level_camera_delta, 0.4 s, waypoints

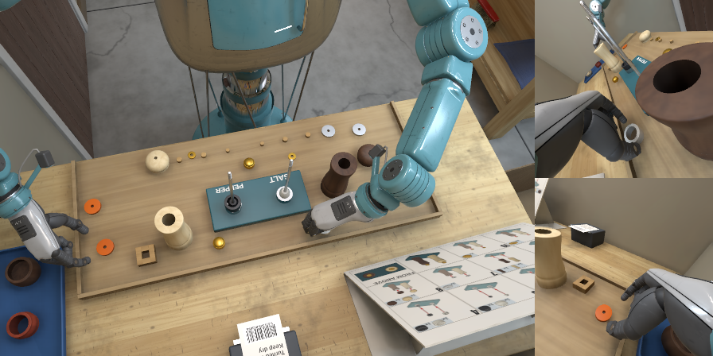R -326 763 195, 40 91 9, 24 -1 -97, 28, tips 16 17 124, 16 77 125, 6 43 74. L 145 781 244, 0 100 0, 95 0 30, 27, tips 15 -18 124, 15 -76 125, 6 -44 74. Base. Camera 819, 3 91 41, 100 -4 0

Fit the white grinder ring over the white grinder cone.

R500500500500500500501t500500500i500500500m500500499 L500510501500500500499t500499500i500500500m500499500 B500500500
